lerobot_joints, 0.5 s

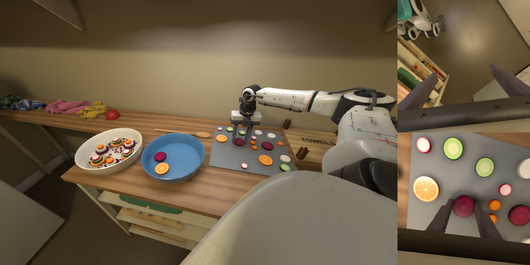R joints 107 89 -116 88 -90 81 48, 372 -576 880, 0 0 -100, -76 -65 0, 52. L joints 14 136 3 93 137 -104 4, 305 447 1235, 0 0 -100, 0 100 0, 128. Torso joints 362. Base. Head -43 38. Camera 133 -59 1344, 58 -54 -61, -68 -73 0
{"right_j1.pos": 106.7, "right_j2.pos": 89.1, "right_j3.pos": -115.6, "right_j4.pos": 88.3, "right_j5.pos": -89.5, "right_j6.pos": 80.8, "right_j7.pos": 48.4, "right_grip.pos": 40, "left_j1.pos": 13.8, "left_j2.pos": 136.0, "left_j3.pos": 3.0, "left_j4.pos": 93.1, "left_j5.pos": 137.1, "left_j6.pos": -103.5, "left_j7.pos": 4.5, "left_grip.pos": 100, "t1.pos": 362.3, "forward.pos": 0.0, "left.pos": 0.0, "turn_left.pos": 0.0, "pan.pos": -43.1, "tilt.pos": 37.8}

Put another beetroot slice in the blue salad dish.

{"right_j1.pos": 109.8, "right_j2.pos": 86.3, "right_j3.pos": -109.8, "right_j4.pos": 98.8, "right_j5.pos": -88.8, "right_j6.pos": 89.5, "right_j7.pos": 55.2, "right_grip.pos": 38, "left_j1.pos": 14.0, "left_j2.pos": 135.8, "left_j3.pos": 2.7, "left_j4.pos": 93.6, "left_j5.pos": 136.9, "left_j6.pos": -103.2, "left_j7.pos": 4.7, "left_grip.pos": 100, "t1.pos": 365.2, "forward.pos": 0.0, "left.pos": 0.0, "turn_left.pos": 0.0, "pan.pos": -43.0, "tilt.pos": 37.8}
